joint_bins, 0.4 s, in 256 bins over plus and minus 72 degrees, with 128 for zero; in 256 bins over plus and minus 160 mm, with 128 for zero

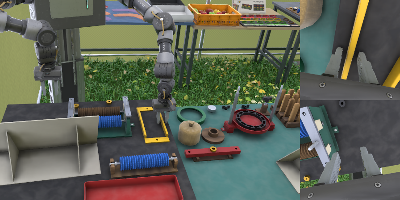R joints 94 29 -114 123 -69 -9 20, 413 -199 198, 0 0 -100, -31 -95 0, 40. L joints 76 20 -127 55 -48 11 -64, 593 299 19, 0 0 -100, -30 -95 0, 30. Torso joints 871. Base. Camera 1657 -413 957, -72 43 -54, 47 88 7

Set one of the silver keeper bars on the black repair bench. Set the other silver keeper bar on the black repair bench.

130 125 130 126 127 132 130 94 140 134 132 148 119 123 135 70 128 128 128 128
